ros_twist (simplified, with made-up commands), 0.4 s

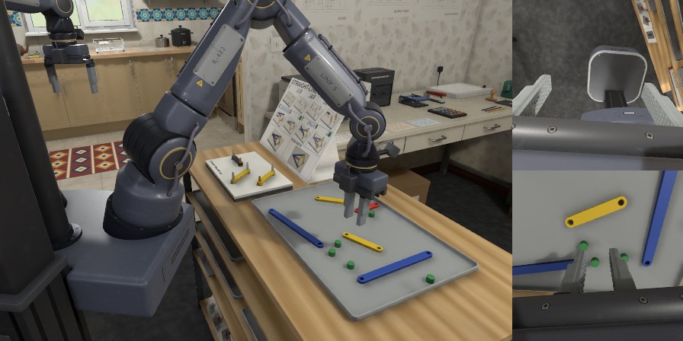R 158 -601 98, 0 0 -100, -76 -65 0, 27. L 402 191 327, 0 0 -100, 0 -100 0, 110. Base. Camera -544 -484 536, 89 14 -42, 14 -99 -2

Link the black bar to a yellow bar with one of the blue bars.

right_twist: {linear: {x: -0.160, y: -0.116, z: -0.059}, angular: {x: 0.00, y: -0.02, z: -0.26}}
right_gripper: {position: 0.027}
left_twist: {linear: {x: 0.000, y: -0.001, z: 0.000}, angular: {x: 0.00, y: 0.00, z: 0.00}}
left_gripper: {position: 0.110}
cmd_vel: {linear: {x: 0.000, y: 0.000}, angular: {z: 0.000}}
